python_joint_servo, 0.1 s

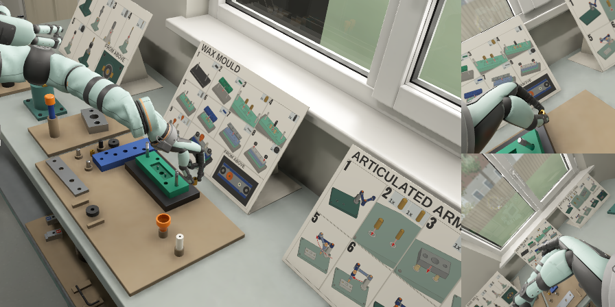R joints 126 51 -65 132 -140 80 -13, 352 99 502, 20 96 -17, 88 -26 -40, 81, tips 13 -10 103, 18 89 104, 3 90 105. L joints 72 41 -66 79 59 -70 111, 657 122 100, 13 -32 -94, -92 -38 0, 1, tips 12 -30 104, 13 -50 106, 5 -37 58. Torso joints 242. Camera 419 -736 827, 28 76 -59, 95 -29 9
right.servo_j([2.204, 0.899, -1.142, 2.301, -2.450, 1.394, -0.227])
right.gripper.move(0.081)
right.move_thumb(0.013, -0.010, 0.103)
right.move_index(0.018, 0.089, 0.104)
right.move_middle(0.003, 0.090, 0.105)
left.servo_j([1.251, 0.721, -1.146, 1.384, 1.035, -1.224, 1.937])
left.gripper.move(0.001)
left.move_thumb(0.012, -0.030, 0.104)
left.move_index(0.013, -0.050, 0.106)
left.move_middle(0.005, -0.037, 0.058)
torso.move(0.242)

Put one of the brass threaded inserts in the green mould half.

right.servo_j([2.205, 0.898, -1.143, 2.300, -2.450, 1.395, -0.227])
left.servo_j([1.248, 0.856, -1.106, 1.541, 1.121, -1.292, 1.944])
left.gripper.move(0.000)
left.move_thumb(0.013, -0.034, 0.103)
left.move_index(0.014, -0.045, 0.104)
